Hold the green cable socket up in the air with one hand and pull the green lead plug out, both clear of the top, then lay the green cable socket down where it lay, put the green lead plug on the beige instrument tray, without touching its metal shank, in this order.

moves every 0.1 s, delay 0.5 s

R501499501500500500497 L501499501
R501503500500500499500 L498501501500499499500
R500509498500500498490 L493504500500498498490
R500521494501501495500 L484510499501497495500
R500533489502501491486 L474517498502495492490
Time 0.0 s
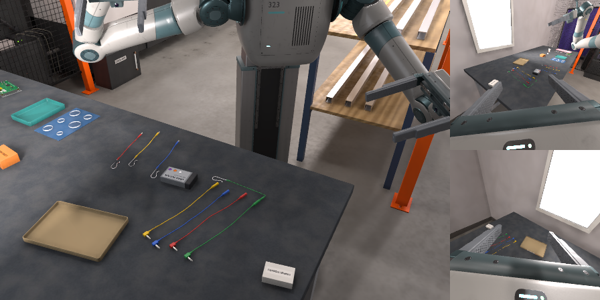C534 R436567469509540409400503492128e390607562 L588606438405529490483480597128e662639511

R502547483504501487500 L463525496503492488500
R504557479505501484485e515536517 L455531495504490485491
R509563478506502483500e515533518 L450534494504489483500
R514565478508502481484 L448536495504489483490
R521563479510502480500 L447536495504488483500e469500482
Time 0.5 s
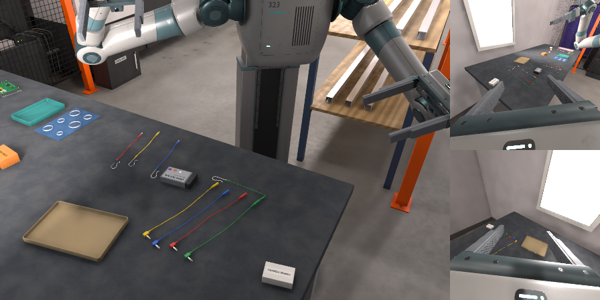C534 R435572467510541409401507492101e391612564 L584609438407533487480480596108e662639511

R528560480512501480486 L447536495504488482490e463500480
R535555482513501480500 L447535495504488482500
R540549484514501480486 L447533494504488482490
R546543487516501481500 L447533495504488482500
R551536489517501482487e491483472 L447532495504488482490
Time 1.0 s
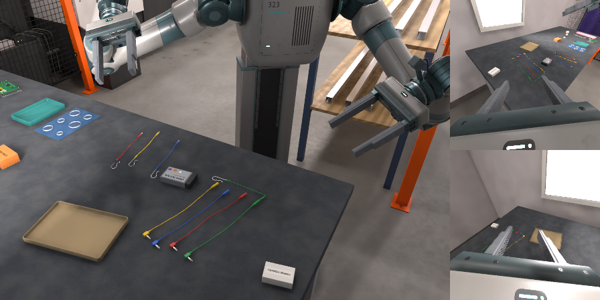C534 R439597458519546413405531496070e397624570 L564622435419554477462481591089e654640506

R555530492518501483500e489475465 L448533496504488482500
R559524494518501483490e488468460 L449534496504488482491
R559518497518501484500e488463457 L453534497504489483500
R558514499517501485496 L457531497503490485500
R548509500515501488500 L466525498503492488500
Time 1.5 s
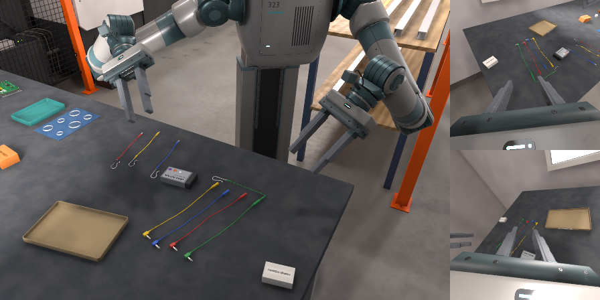C534 R454617451531556423417555506029e397625564 L542637433439573470444487582059e636637497

R537505501511501491500 L475518499502494491500
R523502501507500495500 L485511500501496494500
R513500502504500497500e499491490
hold
hold
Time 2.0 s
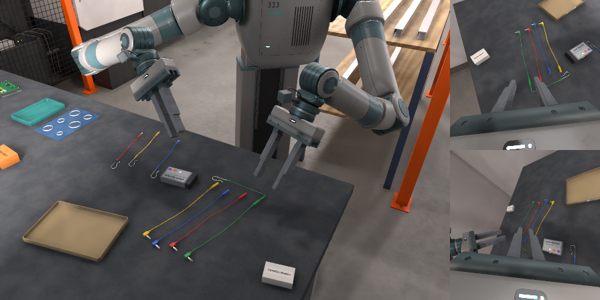C534 R477625448543564436431568523015e393612548 L524650431462586467431497572050e614633490

hold
hold
hold
hold
R501498502 L502498502
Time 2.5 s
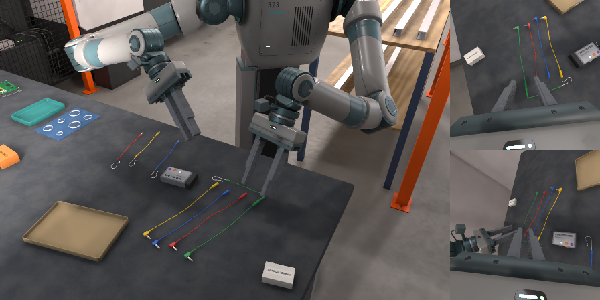C534 R482626449545566441434570528015e392607543 L520653431468589467429500570050e608631489

R502497502
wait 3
L501499501500500500493
L501503500
L500509500500499500488
L500518499
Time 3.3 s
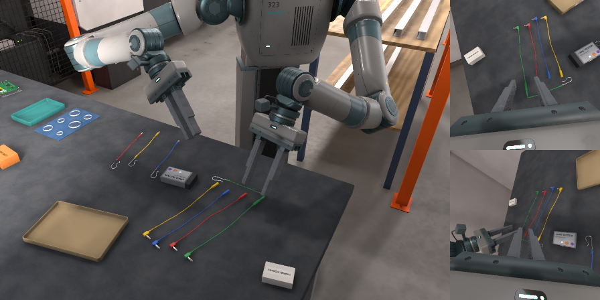C534 R483625449546566441434570528015e392607543 L520653431467588467429500570050e609631489

L499524498500499500495
L499526497e497513508
L498524497
L498518498
L499511499
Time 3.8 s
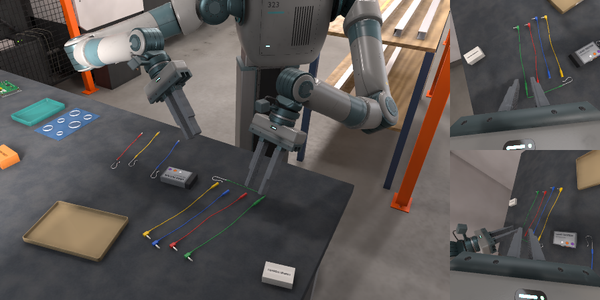C534 R483625449546566441434570528015e392607543 L520655431468589467428500570031e609632490

hold
hold
hold
L501499501500500500492
L501499501500500500474
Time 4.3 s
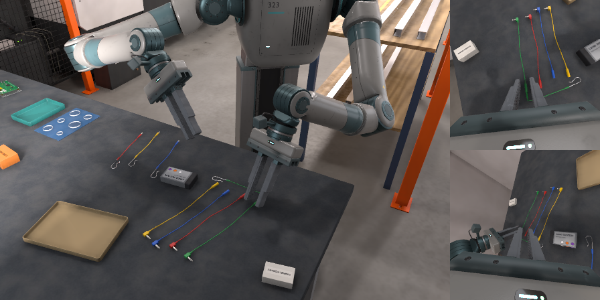C534 R483626449546566441434570528015e392607543 L519664429468589467428500569026e608636493

hold
hold
hold
L501498501
L500495501
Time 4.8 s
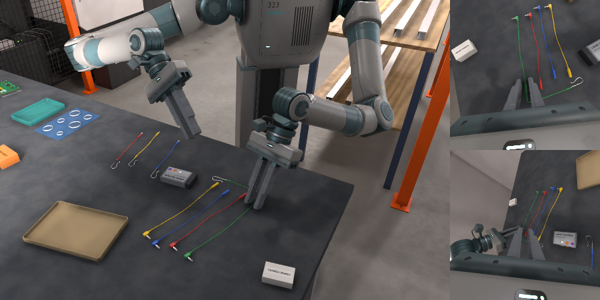C534 R483626449546566441434570528015e392607543 L519665429468589467428500569006e608637493

L499491500500500501500
L498487500502498503500
R502500501 L497484499504496504500
R504501501500500499500 L496484500507494507500
R506502500501500499500 L495485500510492510500
R508503499501500498500 L494488502512490513500
R510504498502500498500 L494490502514488514500
R513507497502500497500 L494491502514487515500
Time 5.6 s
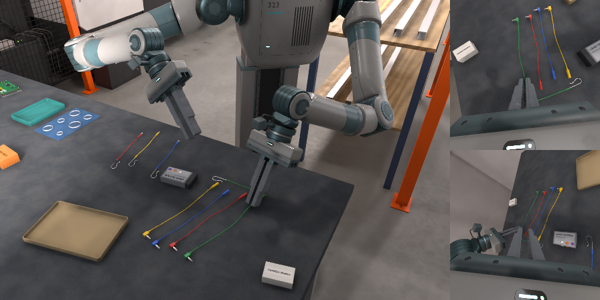C534 R483626449546566441434570528015e392607543 L518662429467588467427498569006e607635492

R515508496503500496500 L495492502515487515500
R518510495503501495500 L495492502515487515500
R520511494504501495500 L494492502515488515500
R522512494504501494500 L494491502515488515500e490509508
R524513494504501494500 L494491502515488515500
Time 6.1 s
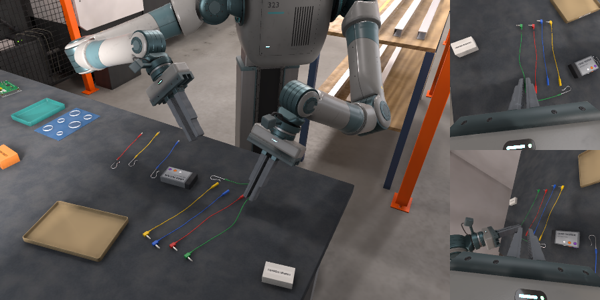C534 R485627448547566442436571529015e394610540 L516658429458587476421478557006e605636492

R524513494504501494500 L495491502515487515500
R524513494504501494500 L495490501515487515500
R522512494504500494500 L495491501515487515500
R520511495504500495500 L494490501515487515500
R518510495504500496500 L494490501515487515500
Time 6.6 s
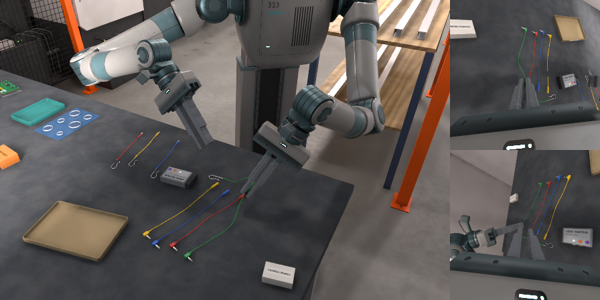C534 R492632445551566445441574533015e399619534 L513655429444581485420451536006e602640495

R515508496503501496500 L495490501515488515500
R513506497 L496490501514489514500
R510505498502501497500 L496491501512490513500
R508503499 L497492501510491510500
R506502500 L498494500507494507500
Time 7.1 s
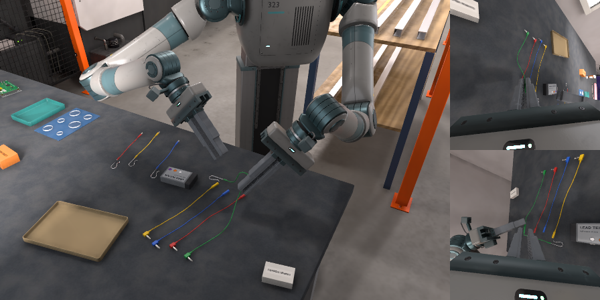C534 R501637443556565448447576538015e406628529 L511651429430571490428431509006e599644499

R504501500 L499497501504496504500
hold
hold
hold
R503500500
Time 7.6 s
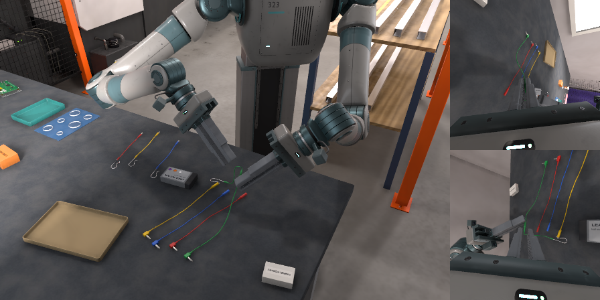C534 R505640441558564450451577541015e409632527 L509648429420559490442420486006e597648503

R505502499
R508505496
R510507494
R511508493
R511509493
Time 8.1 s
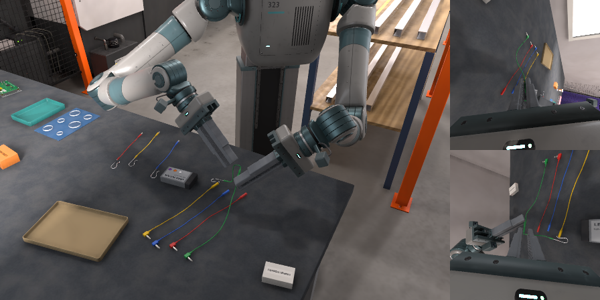C534 R506640441558564450451577541015e409632527 L509648429419558490444419483006e597648504

R508507495 L501498501
R506504497
hold
R502500500
hold
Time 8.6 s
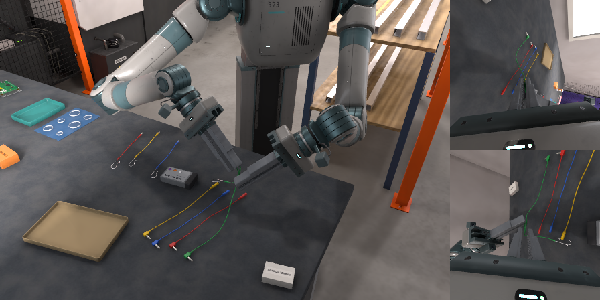C534 R509643438558564450451577541015e413636524 L509648429419558490444419483006e597648504

R501499501500500500485
hold
hold
hold
hold
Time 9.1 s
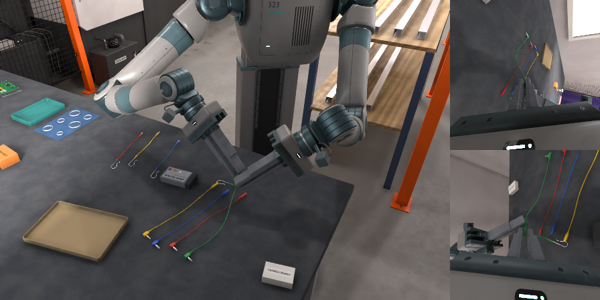C534 R510645437558564450451577541015e415637523 L509648429419558490444419483006e597648503

hold
R501499502
R501499503
R502498505
R502497508
R503495511
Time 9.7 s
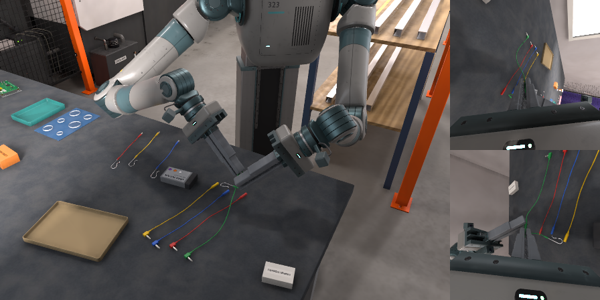C534 R510645437558564450451577541004e415637523 L509648429419558490444419483006e597648503

R504494514
R504494516
R504494515
R504495513
R503496509
R502497506
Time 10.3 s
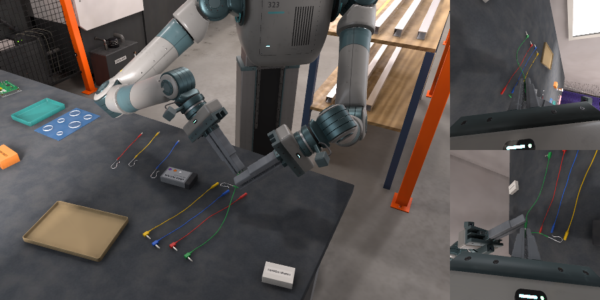C534 R511644440558564450451577541004e414637524 L509648429419558490444419483006e597648503

hold
R501498502
Re498497499
hold
hold
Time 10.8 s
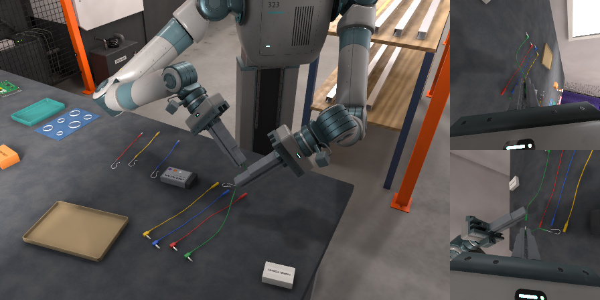C534 R512643444558564450451577541004e413637525 L509648429419558490444419483006e597648503

hold
hold
hold
hold
hold
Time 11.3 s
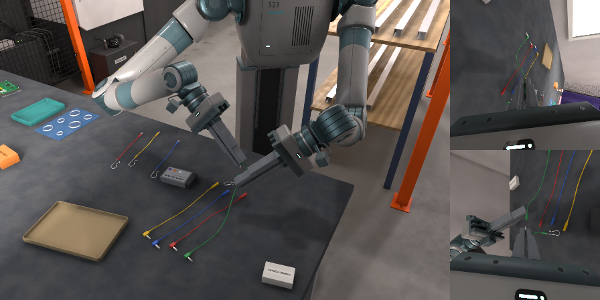C534 R512642444558564450451577541004e413636525 L509648429419558490444419483006e597648503

hold
hold
hold
hold
hold
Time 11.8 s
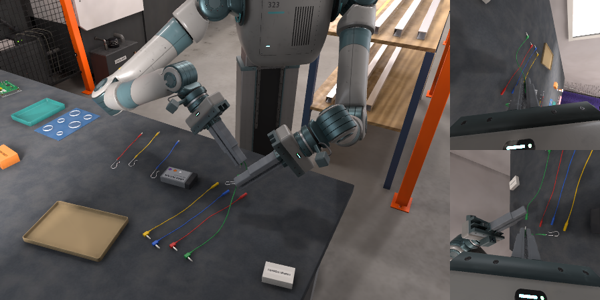C534 R512642444558564450451577541004e413636525 L509648429419558490444419483006e597648503

hold
hold
hold
R501495501 L501500501499501499500
R500490501500501502500 L502501501497503497500
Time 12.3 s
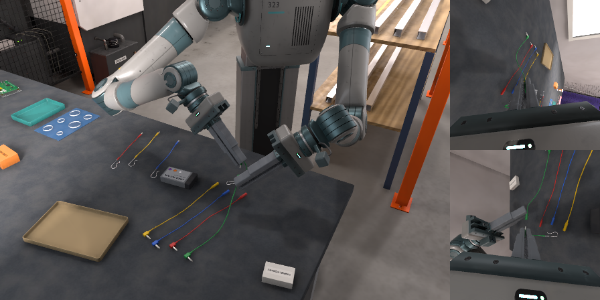C534 R512642444558564450451577541004e413636525 L509648429419558490444419483006e597648503

R499481500501501504500 L503503501493506494500
R498473500502502506500 L505505502490508490500e503491491
R497464499503503509500 L506506502487511487500e504489490
R494457498503504511500 L507508503486512486500
R487454494504505514500 L507508502485513485500
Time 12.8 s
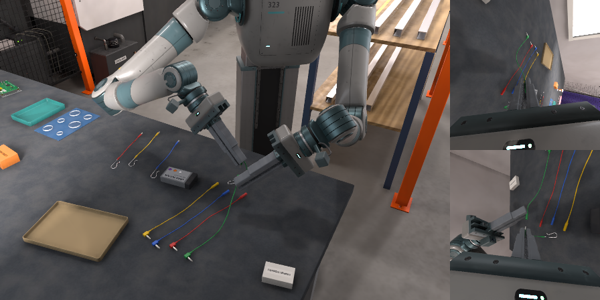C534 R512641444558564450451577541004e413635524 L509648429419558490443419484006e597648503

R479455490504505515500 L508508502484513484500
R469462485505506517500 L507508501484513484500
R460470481505506517500 L507507501484513484500
R451480477505506517500e490454485 L507508501484514485500
R443489473505506517500e485457495 L508507501484514485500
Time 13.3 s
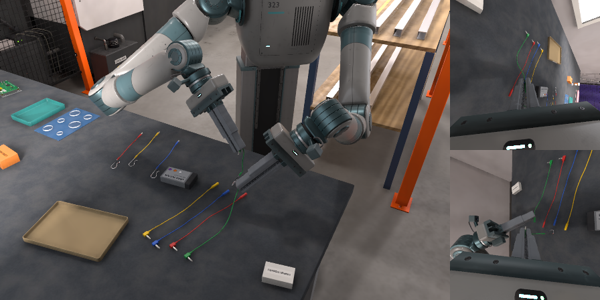C534 R510630443549571450445570545004e415630514 L510651429427568490432427503006e598645500

R436495470505506518500e480457502 L508508501484514485500
R433500468505506518500e483463504 L508507501484513484500
R432501467504507518500 L508507500484513484500
R431501467504507518500 L508506500484513484500
R431501467504507518500e494475499 L508506499484513485500
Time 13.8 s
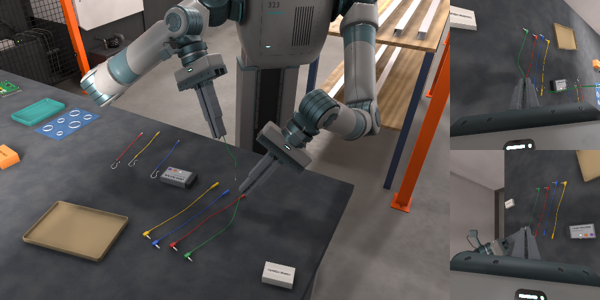C534 R494617435526584453434551555004e415609499 L513655429442580485421449534006e602640495

R431501468504506518500e497478497 L508506500484513485500
R431501468504507518500e500482495 L507508500486512486500
R432500468504506518500e505488491 L507509501488510488500
R436500470504506517500e508490488 L505511501492507492500
R442500472503505516500 L505512502495505495500
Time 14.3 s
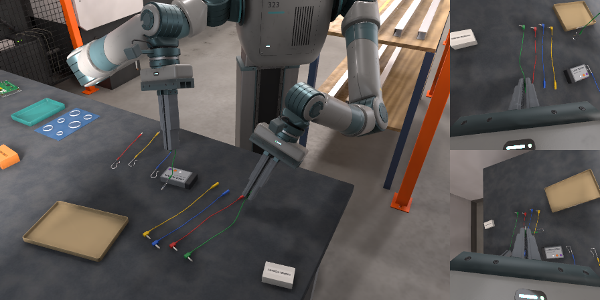C534 R467618421501591458429530564004e410597499 L516658429457587476421477557006e605636493

R452499477503505514500 L504511503
R461499481502504511500 L503508503
R472498486501503509500
R481499491 L501502502499500500510
R489499495500501504500 L501500501
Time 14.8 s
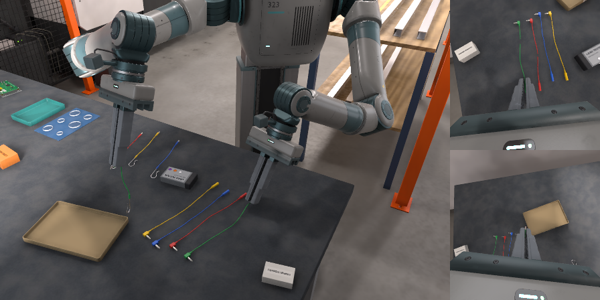C534 R440619409477591465430510571004e411591497 L518662429467588467427498569006e608635492

hold
R499498500500500501500
L501498501500500500506
hold
hold
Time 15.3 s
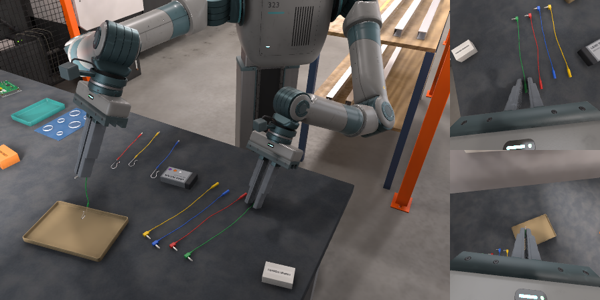C534 R428619403466589468432500574004e413589494 L519665429467588466428500569016e609636493

hold
L500499501
hold
hold
hold
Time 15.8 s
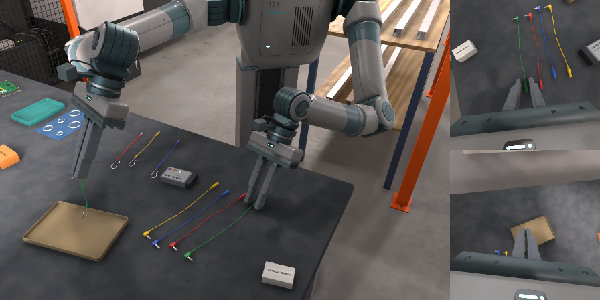C534 R428619402465588469432500574004e413589494 L519665429467588466428500569022e609636493

hold
hold
hold
hold
hold
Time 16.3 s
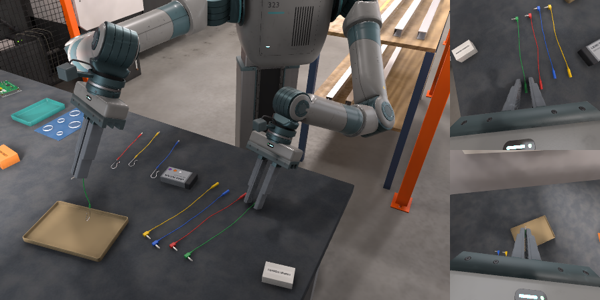C534 R428619402465588468432500574004e413589494 L519665429468588466428500569022e608636493

hold
R501504501 L501496501
R500512501 L502491502500500500505
R497525501 L504483504
R494536501 L507476508499499500514
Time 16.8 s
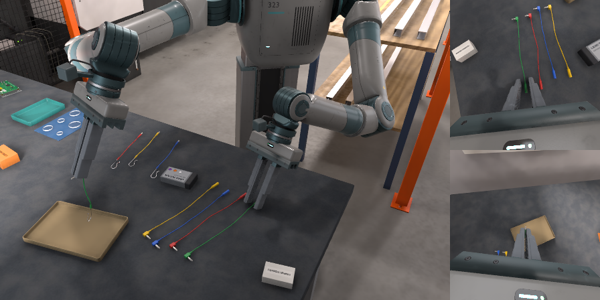C534 R427619402465588468432500574004e413589494 L519665429468588466428500569022e608636493

R488544503 L512468515
R482547505 L518462522498499500512e520485491
R475546509 L524457530498499499500e531476486
R469543511 L529456534498499499512e538469484
R465540513 L529458535498499499500e540464484
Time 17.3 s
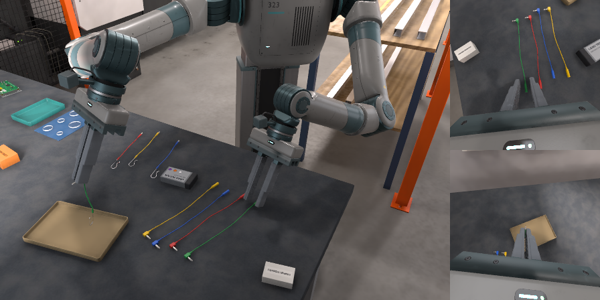C534 R427625402465588469432499574004e413592495 L520661430468588466428500569036e609635492

R464538514 L527463532e535467487
R464537514 L521471526499500499500e527472490
R466536514 L516480519e518479493
R471532512 L510488511e511486495
R477528509 L505494506e505492497
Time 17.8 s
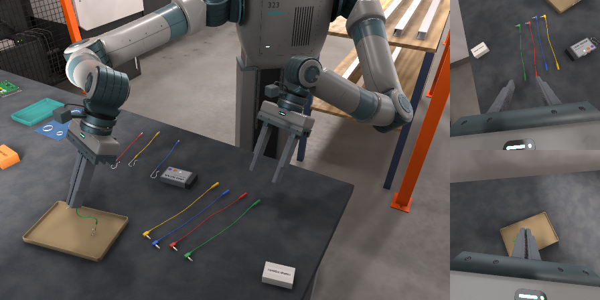C534 R417644405465588469432499574004e407597504 L528645440469587462427503568060e621627487

R484521507 L502497503500500500500
R490516504
R495510503
R498506502
hold
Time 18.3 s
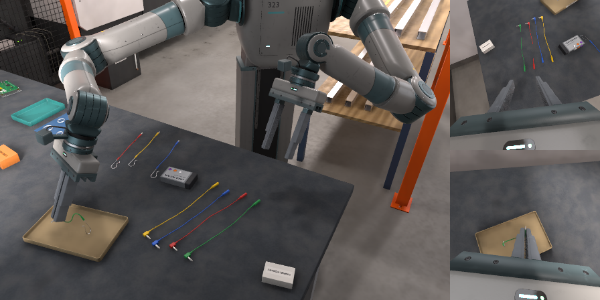C534 R404658409465588469432500574004e402599512 L534637447469587461427504568060e629618484

hold
hold
R501499501
R501498501500500500510
hold
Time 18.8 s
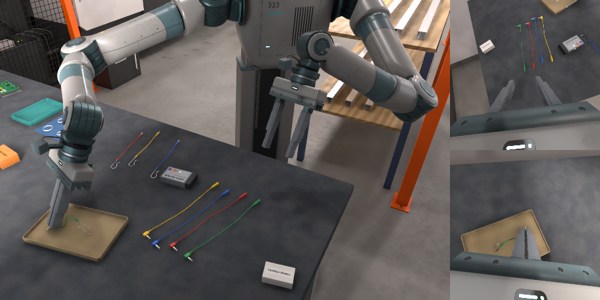C534 R401663410465588468432500574004e401600514 L534637447469587461427504568060e629618484

hold
L501499501
R501498501500500500510
hold
hold
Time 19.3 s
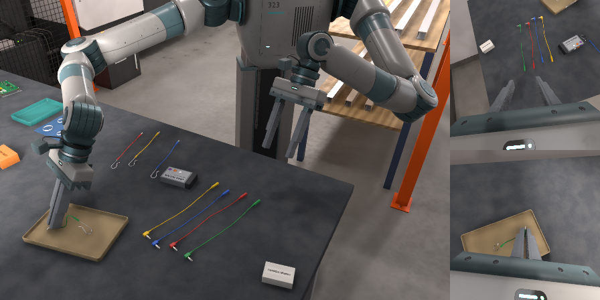C534 R401663410465588468432500574014e401600514 L534637447469587461427504568060e629618484

R501495501
R501490502500500500510
R502479506499499500500
R504468512499499500512
R507457521497499500500
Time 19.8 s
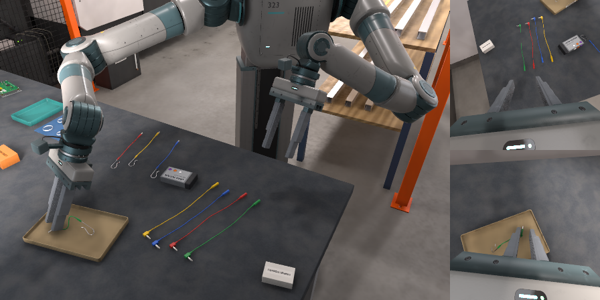C534 R401663410465588468432500574024e401600514 L534637447469587461427504568060e629618484

R510450528497499500511
R512448533496499500500
R512451534497498500503
R510460529497499500500
R508471521
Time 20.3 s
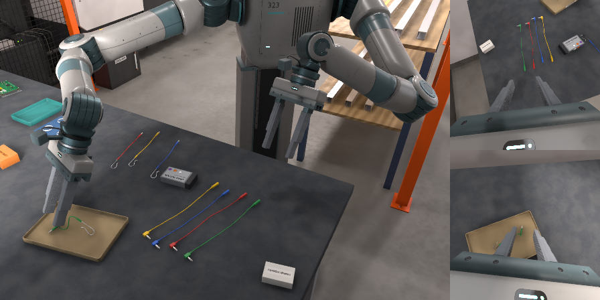C534 R402655413466588467432501573046e399596517 L534637447469587461427504568060e629618484

R505483513
hold
hold
hold
hold
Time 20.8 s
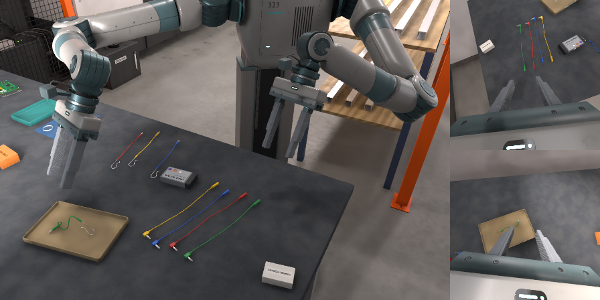C534 R405638424466586462430504572059e393589526 L534637447469587461427504568060e629618484

hold
hold
hold
hold
hold
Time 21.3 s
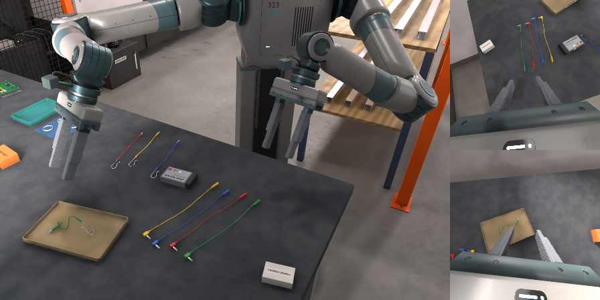C534 R406636426466586462431504572059e392587528 L534637447469587461427504568060e629618484

hold
hold
hold
hold
hold
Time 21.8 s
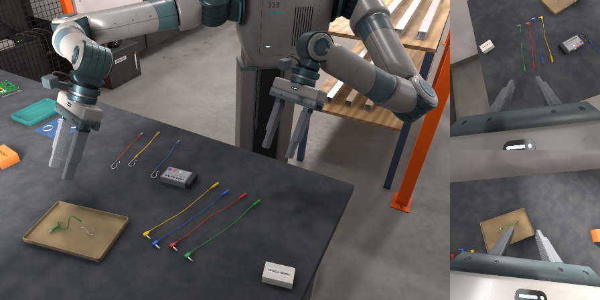C534 R406636426466586462431504572059e392587528 L534637447469587461427504568060e629618484

done
